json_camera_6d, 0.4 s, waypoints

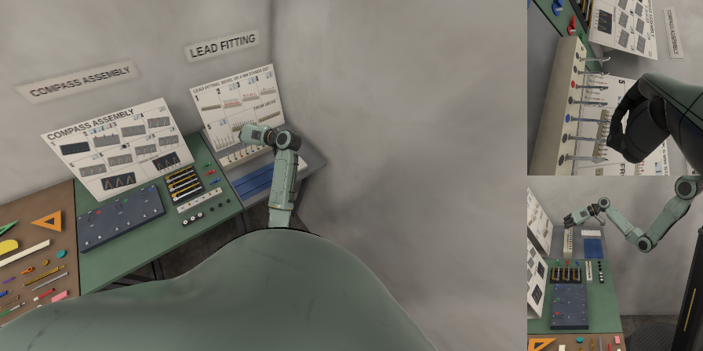R -58 -181 864, -9 -28 96, -98 -15 -13, 0, tips 22 49 128, 25 62 130, 8 53 81, -13 50 72. Base. Head 14 56. Camera 1531, 0 -56 -83
{"arm": {"position": [-0.058, -0.181, 0.864], "rotation": [-0.179, 0.948, 0.264, -0.980, -0.148, -0.134], "gripper": 0.000, "thumb": [0.022, 0.049, 0.128], "index": [0.025, 0.062, 0.130], "middle": [0.008, 0.053, 0.081], "ring": [-0.013, 0.050, 0.072]}, "base": [0.000, 0.000, 0.000], "head": [0.250, 0.980]}

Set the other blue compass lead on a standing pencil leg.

{"arm": {"position": [-0.059, -0.181, 0.866], "rotation": [-0.179, 0.948, 0.263, -0.980, -0.148, -0.134], "gripper": 0.000, "thumb": [0.023, 0.050, 0.127], "index": [0.025, 0.061, 0.129], "middle": [0.008, 0.053, 0.081], "ring": [-0.013, 0.050, 0.072]}, "base": [0.000, 0.000, 0.000], "head": [0.250, 0.980]}
